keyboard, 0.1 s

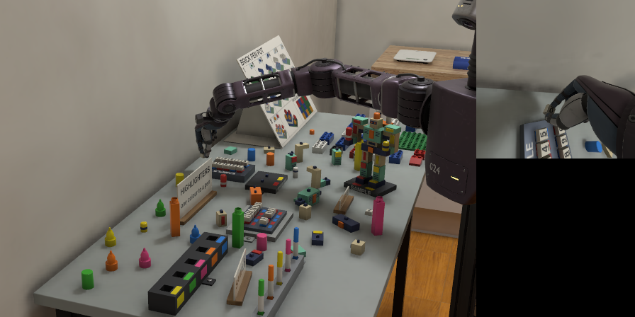R -88 680 1890, -1 100 0, -52 0 86, 4, tips 12 27 104, 13 50 106, 6 37 56, -8 33 50, -18 33 45. Base. Camera 1519, 0 35 94, 100 -1 0

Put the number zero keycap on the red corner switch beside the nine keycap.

> d7 r10 s19 q4 x4
